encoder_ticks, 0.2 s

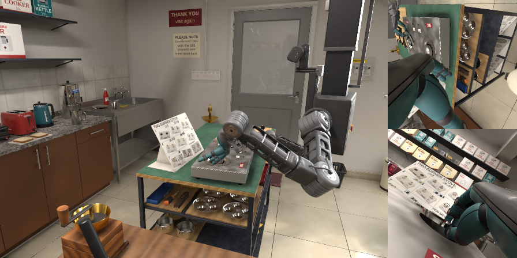R joints -1 12 -24 121 4 -28 7, 539 -35 961, 68 34 -65, 58 29 76, 3, tips 16 40 123, 24 58 124, 8 57 125, -10 43 56. L joints 143 123 -105 103 -80 95 56, 346 642 1105, 71 29 -64, -3 92 38, 96, tips 15 12 123, 21 -106 124, 4 -106 125, -13 -107 122. Torso joints 338. Base. Camera -154 1476 1496, 54 -80 -26, -83 -56 0
2033,2189,1771,3425,2094,1732,2124,3,16,40,123,24,58,124,8,57,125,-10,43,56,3671,3442,855,3218,1138,3131,2690,96,15,12,123,21,-106,124,4,-106,125,-13,-107,122,338,0,0,2048

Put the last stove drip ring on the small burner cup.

2033,2192,1772,3435,2096,1723,2125,17,15,30,123,24,66,125,7,65,124,-10,42,59,3671,3442,855,3218,1138,3131,2690,96,15,12,123,21,-106,124,4,-106,125,-13,-107,122,338,0,0,2048
